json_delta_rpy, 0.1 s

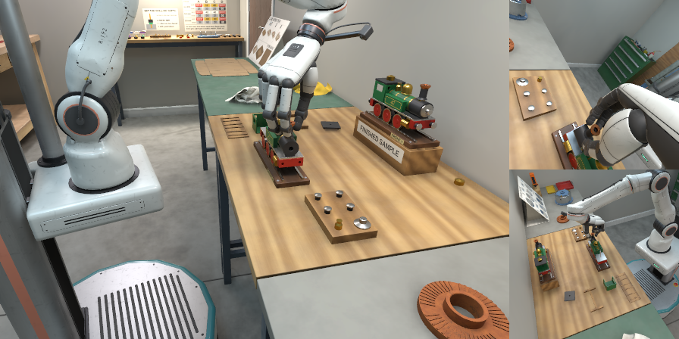R 478 -227 984, 0 1 -100, -93 -36 0, 28, tips 21 42 176, 34 92 178, 9 91 178, -14 57 93, -31 56 84. Base. Camera 89 -829 1260, 39 79 -48, 90 -44 1

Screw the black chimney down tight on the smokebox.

{"arm": {"rotation": {"roll": -0.1, "pitch": 0.0, "yaw": 11.2}}}
